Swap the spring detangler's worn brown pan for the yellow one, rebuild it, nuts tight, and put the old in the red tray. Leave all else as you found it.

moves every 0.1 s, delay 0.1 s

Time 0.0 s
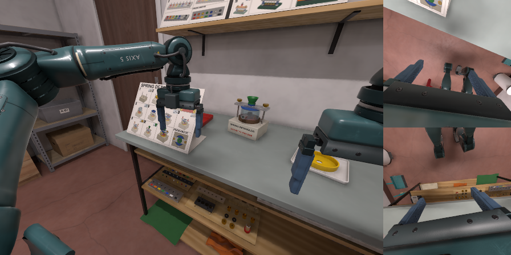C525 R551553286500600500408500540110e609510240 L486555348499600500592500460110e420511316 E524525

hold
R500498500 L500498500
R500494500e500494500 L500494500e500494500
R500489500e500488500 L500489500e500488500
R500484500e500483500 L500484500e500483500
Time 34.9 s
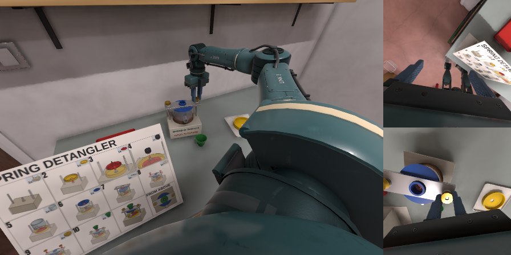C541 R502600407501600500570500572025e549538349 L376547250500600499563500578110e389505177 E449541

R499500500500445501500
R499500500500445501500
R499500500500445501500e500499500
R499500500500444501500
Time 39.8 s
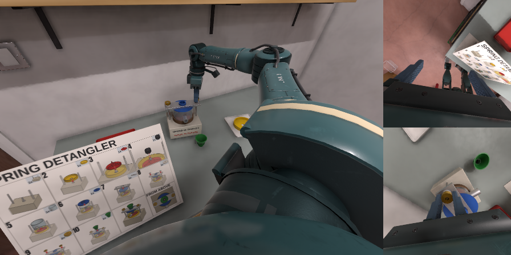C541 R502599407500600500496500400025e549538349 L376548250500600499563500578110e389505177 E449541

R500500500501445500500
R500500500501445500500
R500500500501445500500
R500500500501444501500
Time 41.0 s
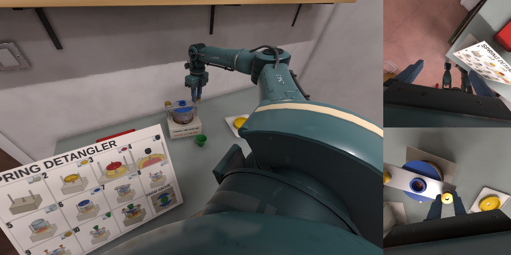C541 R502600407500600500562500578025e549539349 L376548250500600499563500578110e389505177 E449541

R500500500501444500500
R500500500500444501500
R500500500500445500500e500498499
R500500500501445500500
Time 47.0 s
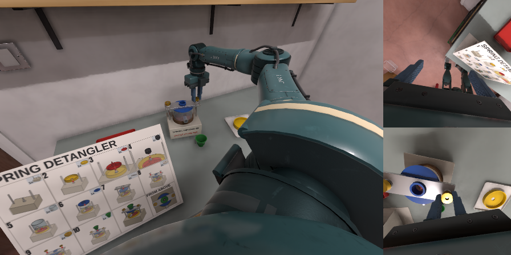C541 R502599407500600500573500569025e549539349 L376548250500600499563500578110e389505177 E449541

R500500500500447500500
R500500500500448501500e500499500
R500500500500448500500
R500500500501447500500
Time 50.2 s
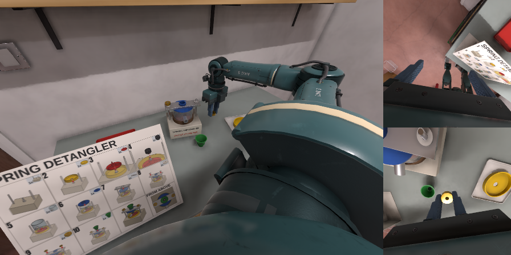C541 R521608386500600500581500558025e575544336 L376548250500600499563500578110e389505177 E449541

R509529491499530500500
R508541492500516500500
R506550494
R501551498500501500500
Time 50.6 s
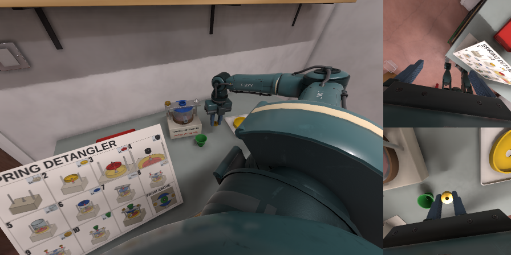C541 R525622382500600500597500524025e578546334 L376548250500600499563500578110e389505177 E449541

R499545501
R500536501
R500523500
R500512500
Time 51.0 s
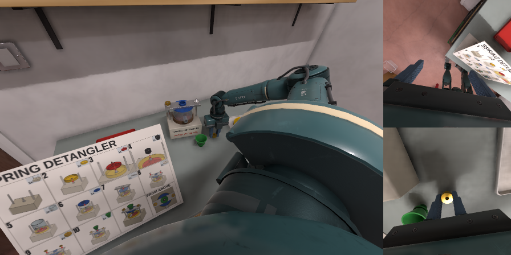C541 R525641382500600499597500524025e572546338 L376548250500600499563500578110e389505177 E449541

R500504500
R500501500
R500501500500500500500
hold
R500501500500500500511
hold
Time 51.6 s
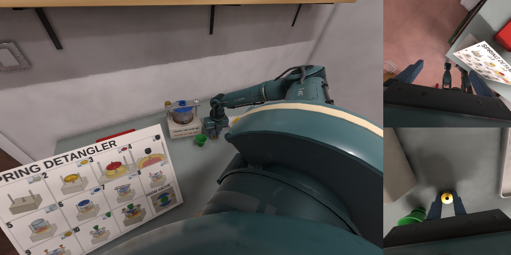C541 R525642382500600500597500524025e571546339 L376548250500600499563500578110e389505177 E449541

hold
hold
hold
hold
R500487500
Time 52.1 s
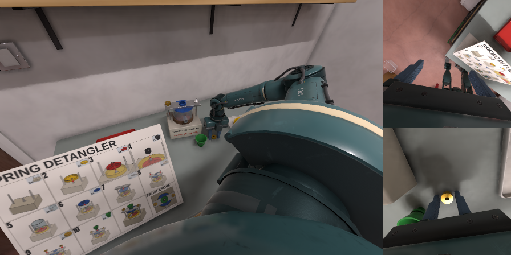C541 R525642382500600500597500524036e571546339 L376548250500600499563500578110e389505177 E449541

R500472500
R498459500
R494452501
R485452504500503500500
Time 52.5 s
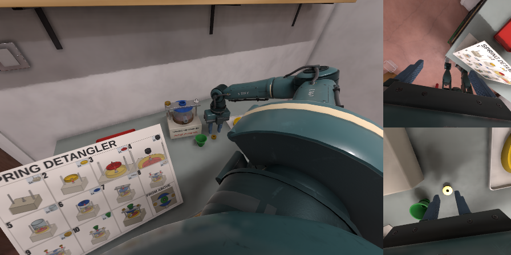C541 R524629382500600500597500524036e575546336 L376548250500600499563500578110e389505177 E449541

R475456507499505500500
R467461509499506500500
R462464510500507500500
R461466511500508500500
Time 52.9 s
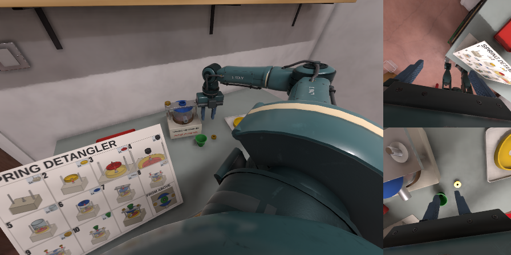C541 R513610386500600500599500516036e572544338 L376548250500600499563500578110e389505177 E449541

R461467511500508500500e467487518 Le500500499
R460467511500508500500
R459467511500508500500
R457474511500508500500
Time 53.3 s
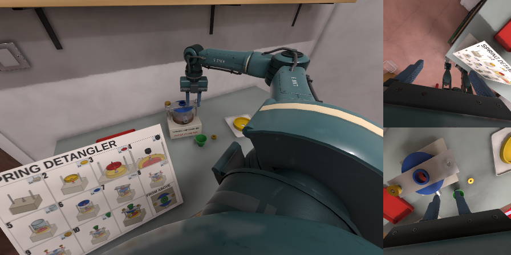C541 R495596391500600500600500504036e558539346 L376548250500600499563500578110e389505177 E449541

R454481513500508500500
R451490514500509500500
R452498514500509500500
R464507510500506500500
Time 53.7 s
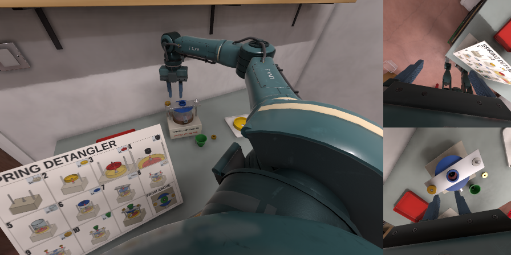C541 R475589397500600500600500490036e538535351 L376548250500600499563501578110e389505177 E449541

R479513506500504500500
R492510503
R498504501
hold
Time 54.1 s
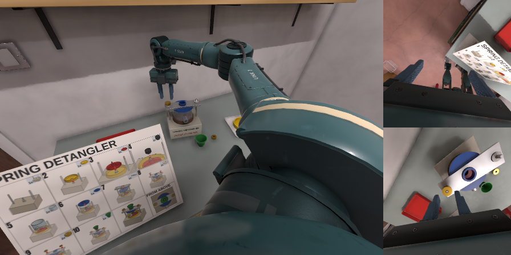C541 R467592399500600499599499485036e525536352 L376548250500600499563500578110e389505177 E449541

hold
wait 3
R500507501
R501515501
R501517501
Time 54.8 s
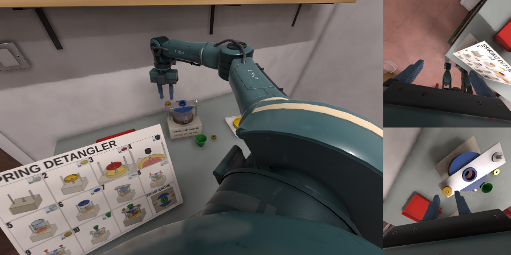C541 R467593399500600500599500485036e525536352 L376548250500600499563500578110e389505177 E449541

R501515500
R500511500
R500508500
hold
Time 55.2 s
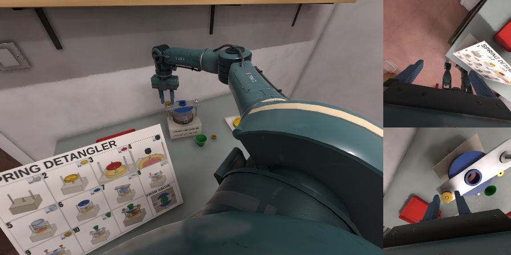C541 R467600399500600500599500485036e525539352 L376548250500600499563500578110e389505177 E449541

R499501500
R500500500501500500480
R500500500
hold
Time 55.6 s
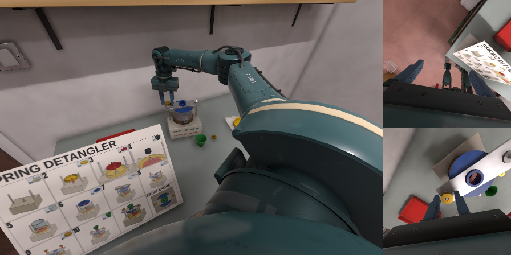C541 R467601399500600500599500485030e525539352 L376548250500600499563500578110e389505177 E449541

hold
hold
hold
R500500500500479500500
R500500500500457500500e499498500
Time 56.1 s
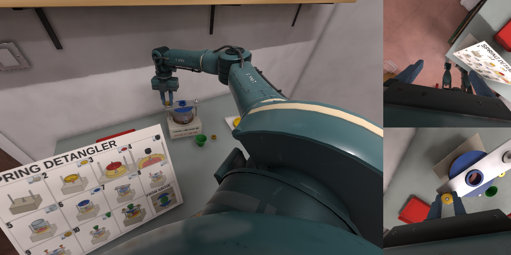C541 R467601399500600500599500489025e525539352 L376548250500600499563500578110e389505177 E449541

R500500500500449500500
R500500500500448501500
R500500500500449501500
R500500500500449500500
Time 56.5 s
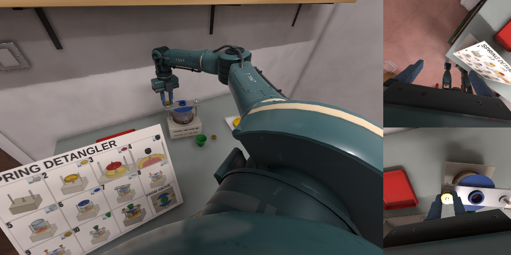C541 R467601399500600500580500560025e525539352 L376548250500600499563500578110e389505177 E449541

R500500500500449500500
R500500500500449501500
R500500500500449501500
R501500500500449501500e501497500
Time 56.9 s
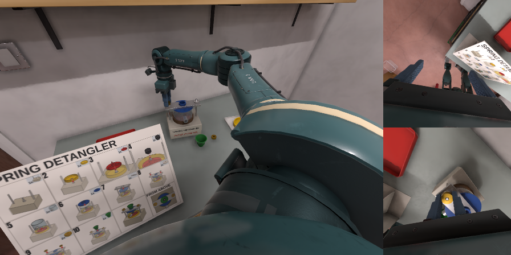C541 R467601399500600500515500599025e525540352 L376548250500600499563500578110e389505177 E449541

R500500500500449501500
R500500500501449500500
R500500500501449500500
R500500500500449501500
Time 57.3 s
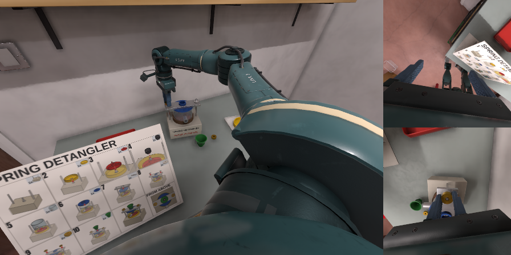C541 R467601399501600500442500581025e525539352 L376548250500600499563500578110e389505177 E449541

R500500501500449501500
R500500501501449501500
R500500501501449501500
R500500501500450501500
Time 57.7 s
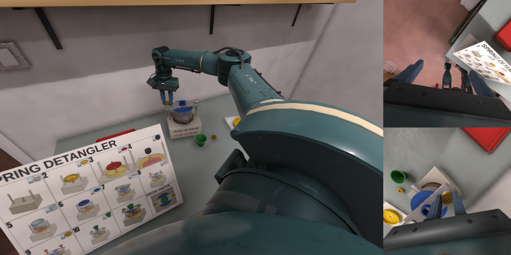C541 R467601399500600500401500517025e525540352 L376548250500600499563500578110e389505177 E449541

R500500501500450501500
R500500501501452501500
R500500501501470501500
R500500501500490501500
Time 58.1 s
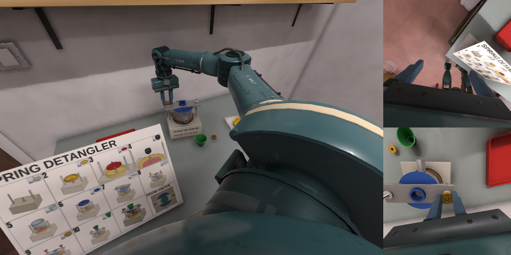C541 R467601399501600500414500449025e525541352 L376548250500600499563500578110e389505177 E449541

hold
hold
R500500500500503500510
R500500500500510500509e501495499
R500500500500528501500
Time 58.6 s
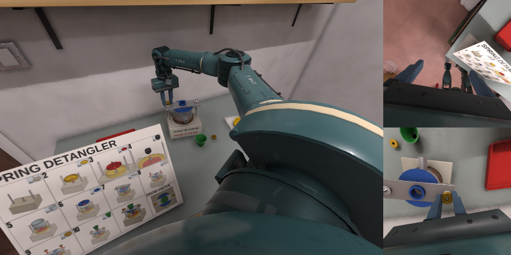C541 R467601399501600500415501447026e525541352 L376548250500600499563500578110e389505177 E449541

R499499500500545501500
R500500500499553500500
R500500500499555500500
R500500500500555500500
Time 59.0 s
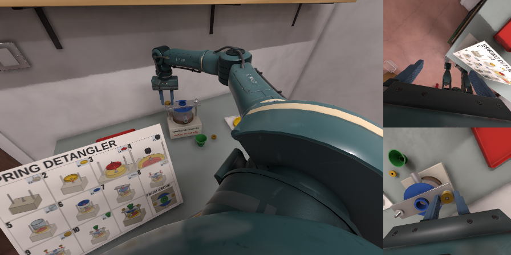C541 R467600399500600500400500503034e525540352 L376548250500600499563500578110e389505177 E449541

R500500500500556500500
R500500500499556500500
R500500500499555500500
R500500500500555500500e500495500
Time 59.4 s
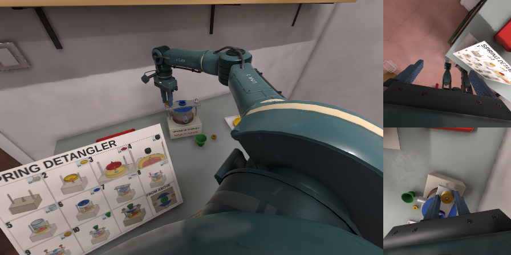C541 R467600399500600500436500577034e525540352 L376548250500600499563500578110e389505177 E449541

R500500500500555499500
R500500500499555500500
R500500500500555500500
R500500500500555500500
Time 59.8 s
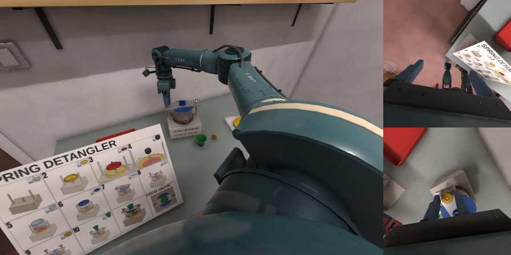C541 R467601399500600500514500599034e525539352 L376548250500600499563500578110e389505177 E449541

R500500500500555500500
R500500500499555500500
R500500500499555500500
R500500500500555500500
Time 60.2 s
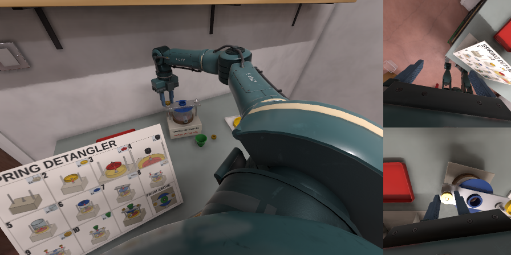C541 R467601399500600500583500556034e525539352 L376548250500600499563500578110e389505177 E449541

R500500500500556499500
R500500500500555499500e499495499
R500500500500555500500
R500499500499555500500
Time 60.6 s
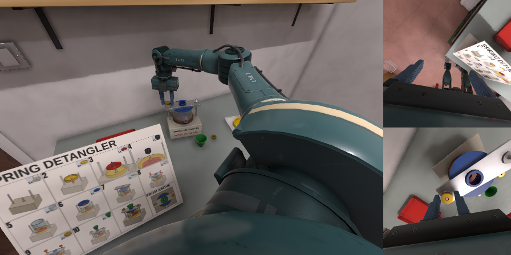C541 R467601399500600500597500476034e525538352 L376548250500600499563500578110e389505177 E449541

R500500500499555500500
R500500500500555500500
R500500500500555500500
R500500500499555500500
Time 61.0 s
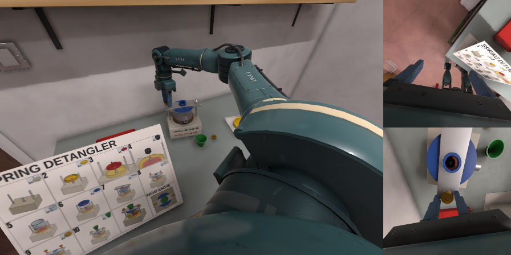C541 R467601399500600500547500412034e525538352 L376548250500600499563500578110e389505177 E449541

R500500500499551500486
R500500500500529500500
R500500500500502500500
R500500500500475500500
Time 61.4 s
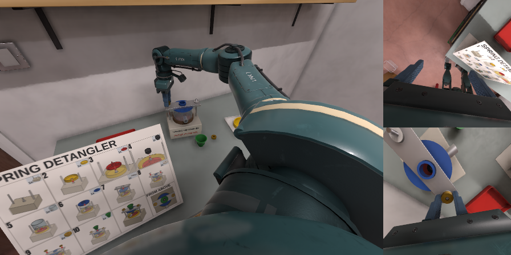C541 R467601399500600500482500402026e525538352 L376548250500600499563500578110e389505177 E449541

R500500500500455500500e498497500
R500500500500446500500
R500500500501444500500
R500500500501445500500
